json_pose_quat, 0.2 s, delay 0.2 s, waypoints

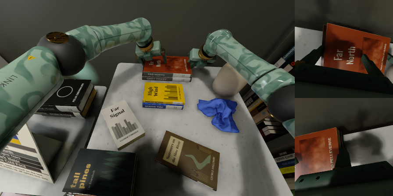R 787 -143 795, 46 19 -87, 15 -98 -13, 0. L 771 59 808, 36 -26 -90, -4 -96 26, 110. Base. Head 9 52. Camera 222 11 1194, 61 9 -78, 15 -99 0
{"right": {"position": [0.787, -0.143, 0.795], "rotation": [0.083, -0.965, -0.055, -0.243], "gripper": 0.000}, "left": {"position": [0.771, 0.059, 0.808], "rotation": [0.133, 0.974, 0.007, 0.184], "gripper": 0.110}, "base": [0.000, 0.000, 0.000], "head": [0.150, 0.900]}

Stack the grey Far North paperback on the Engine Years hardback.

{"right": {"position": [0.785, -0.127, 0.795], "rotation": [0.085, -0.965, -0.053, -0.244]}, "left": {"position": [0.772, 0.042, 0.808], "rotation": [0.136, 0.973, 0.006, 0.184]}, "base": [0.000, 0.000, -0.001], "head": [0.141, 0.899]}
